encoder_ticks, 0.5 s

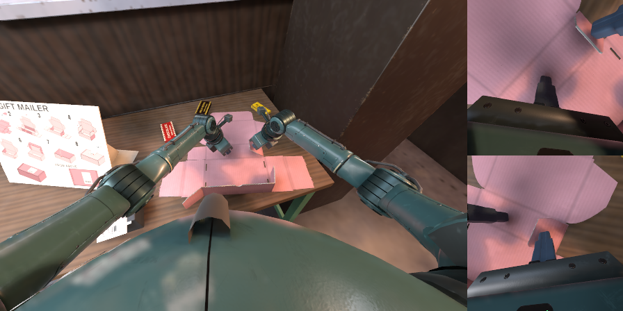R joints 42 25 -50 73 46 -62 -1, 589 -143 829, 38 25 -89, 56 -83 1, 0. L joints 50 -5 -48 37 46 -60 -34, 593 -26 798, 21 -35 -92, -87 -50 -1, 0. Torso joints 464. Base. Head -5 52. Camera 102 -6 1385, 62 -6 -78, -9 -100 0
2525,2329,1478,2876,2567,1341,2034,0,2622,1994,1506,2471,2566,1367,1666,0,464,0,0,2048,1988,2636

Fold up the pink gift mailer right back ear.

2555,2293,1457,2775,2647,1349,1853,0,2624,1982,1508,2436,2571,1383,1648,0,463,0,0,2048,1988,2636
